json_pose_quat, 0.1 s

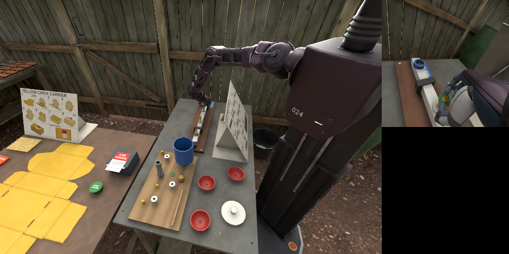R 30 -645 97, -3 -24 -97, -99 15 0, 11, tips 14 22 91, 15 54 92, 6 37 52, -9 35 47, -18 35 42. Base. Camera 603 169 758, -38 -66 -65, -86 52 -3
{"arm": {"position": [0.030, -0.645, 0.097], "rotation": [0.090, 0.646, -0.754, 0.079], "gripper": 0.011, "thumb": [0.014, 0.022, 0.091], "index": [0.015, 0.054, 0.092], "middle": [0.006, 0.037, 0.052], "ring": [-0.009, 0.035, 0.047], "little": [-0.018, 0.035, 0.042]}, "base": [0.000, 0.000, 0.000]}

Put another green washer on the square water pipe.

{"arm": {"position": [0.031, -0.644, 0.088], "gripper": 0.000, "thumb": [0.014, 0.027, 0.089], "index": [0.016, 0.048, 0.089]}}
